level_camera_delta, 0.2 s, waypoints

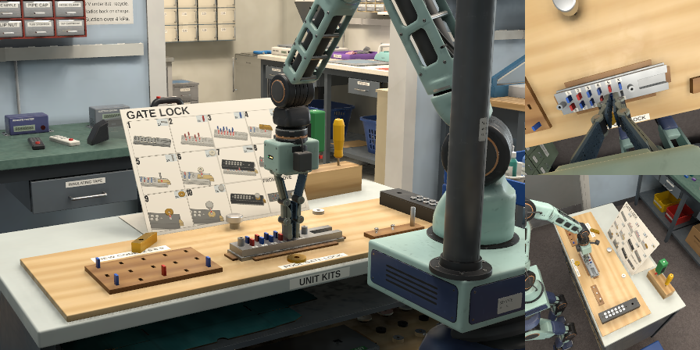R 56 459 1474, 0 100 0, 86 0 51, 4. Base. Camera 1395, 0 23 97, 100 0 0

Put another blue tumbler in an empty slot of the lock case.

R500500499499500500515 B500500500
